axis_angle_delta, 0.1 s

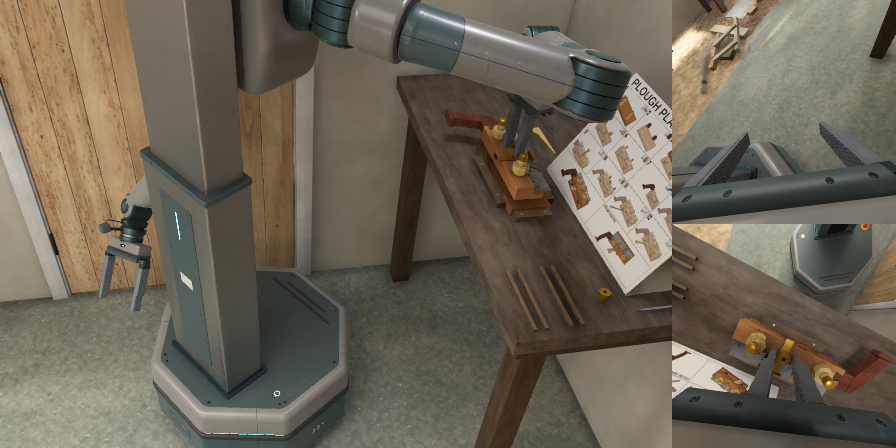R 469 -414 919, 0 1 -100, 29 96 1, 29. L -256 251 392, -56 -31 -77, -17 95 -26, 128. Base. Camera -753 -1030 1845, 53 51 -67, 71 -70 3

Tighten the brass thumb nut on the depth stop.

right position: 0.0 0.0 0.0; rotation: -0.08 -0.02 1.00 0.3
left position: 0.0 0.0 0.0
base: 0.0 0.0 0.0
